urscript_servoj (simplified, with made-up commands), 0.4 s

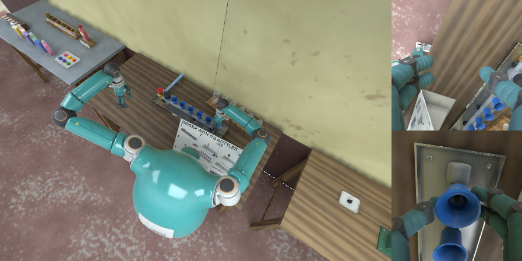R joints 95 37 -81 82 -89 81 65, 504 -54 86, -2 -1 -100, -100 1 2, 33, tips 0 -25 145, 12 24 146, -12 25 147. L joints 87 122 -61 114 -64 97 32, 298 470 315, 0 0 -100, 97 24 0, 56, tips 0 37 145, 12 -36 147, -12 -36 147. Torso joints 469. Base. Camera -178 -160 1219, 45 18 -88, 41 -91 3
right: servoj([1.6525, 0.6433, -1.4169, 1.4369, -1.5585, 1.4185, 1.1387])
right: rq_move(188)
right: set_thumb([0.000, -0.025, 0.145])
right: set_index([0.012, 0.024, 0.146])
right: set_middle([-0.012, 0.025, 0.147])
left: servoj([1.5168, 2.1226, -1.0649, 1.9971, -1.1185, 1.6945, 0.5556])
left: rq_move(142)
left: set_thumb([0.000, 0.037, 0.145])
left: set_index([0.012, -0.036, 0.147])
left: set_middle([-0.012, -0.036, 0.147])
set_torso([0.469])
set_base([0.000, 0.000, 0.0000])

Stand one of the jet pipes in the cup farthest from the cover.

right: servoj([1.6768, 0.6617, -1.4018, 1.4535, -1.5371, 1.4446, 1.1372])
right: rq_move(141)
right: set_thumb([0.000, -0.037, 0.145])
right: set_index([0.012, 0.036, 0.146])
right: set_middle([-0.012, 0.036, 0.147])
left: servoj([1.5170, 2.1234, -1.0651, 1.9977, -1.1184, 1.6943, 0.5556])
left: rq_move(141)
left: set_index([0.012, -0.036, 0.146])
left: set_middle([-0.012, -0.036, 0.146])
